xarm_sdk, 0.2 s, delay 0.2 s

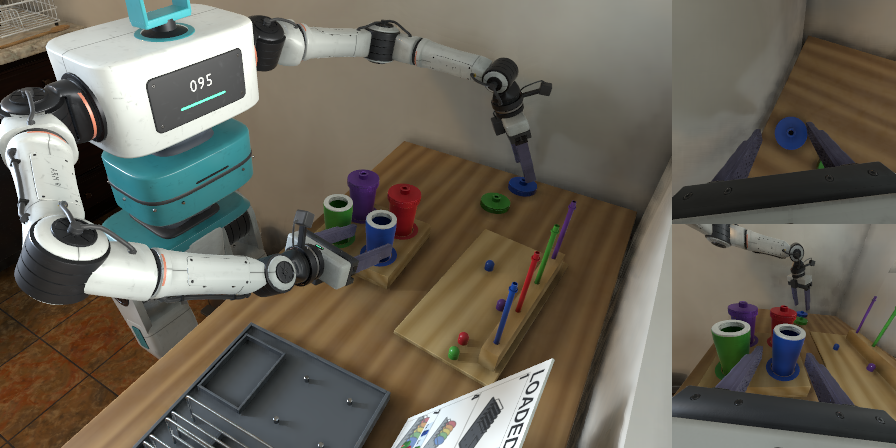R 433 121 939, 6 95 -31, 100 -6 -1, 78. L 551 631 909, 33 26 -91, 61 -80 0, 82. Base. Camera 855 -512 1578, -49 62 -62, 78 62 1
right.set_servo_cartesian([433.4, 121.2, 939.1, -179.0, -71.8, 85.6])
right.set_gripper_position(520)
left.set_servo_cartesian([550.6, 631.4, 909.0, -179.9, -25.0, 37.3])
left.set_gripper_position(544)
base.move(0.0, 0.0, 0.0)

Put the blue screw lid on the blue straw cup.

right.set_servo_cartesian([433.5, 121.2, 939.1, -179.0, -71.8, 85.6])
left.set_servo_cartesian([558.1, 626.0, 907.8, -180.1, -18.0, 36.9])
